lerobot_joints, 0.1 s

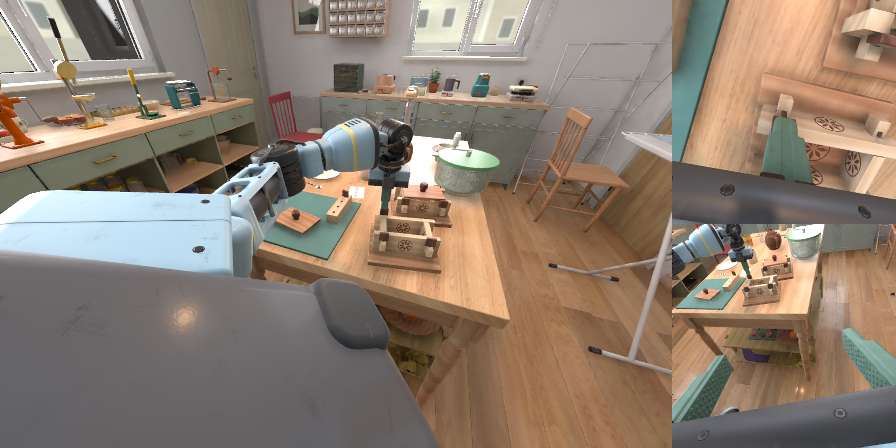R joints 75 65 -1 139 -69 65 0, 376 -187 356, 38 84 -40, 92 -40 3, 110. L joints 109 69 -69 67 -98 96 56, 526 599 109, 2 0 -100, 86 -50 1, 0. Torso joints 325. Base. Head 69 37. Camera 168 79 491, 29 75 -60, 94 -35 0
{"right_j1.pos": 74.6, "right_j2.pos": 65.2, "right_j3.pos": -0.6, "right_j4.pos": 139.5, "right_j5.pos": -68.9, "right_j6.pos": 65.4, "right_j7.pos": 0.3, "right_grip.pos": 100, "left_j1.pos": 109.3, "left_j2.pos": 68.9, "left_j3.pos": -68.7, "left_j4.pos": 66.7, "left_j5.pos": -97.8, "left_j6.pos": 95.6, "left_j7.pos": 56.3, "left_grip.pos": 0, "t1.pos": 325.3, "forward.pos": 0.0, "left.pos": 0.0, "turn_left.pos": 0.0, "pan.pos": 69.2, "tilt.pos": 36.8}

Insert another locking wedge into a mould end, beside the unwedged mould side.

{"right_j1.pos": 76.1, "right_j2.pos": 64.9, "right_j3.pos": -2.1, "right_j4.pos": 139.2, "right_j5.pos": -69.3, "right_j6.pos": 65.5, "right_j7.pos": 0.7, "right_grip.pos": 100, "left_j1.pos": 106.9, "left_j2.pos": 68.3, "left_j3.pos": -69.7, "left_j4.pos": 65.7, "left_j5.pos": -97.6, "left_j6.pos": 93.1, "left_j7.pos": 56.0, "left_grip.pos": 0, "t1.pos": 324.4, "forward.pos": 0.1, "left.pos": -0.1, "turn_left.pos": 0.0, "pan.pos": 69.2, "tilt.pos": 36.8}
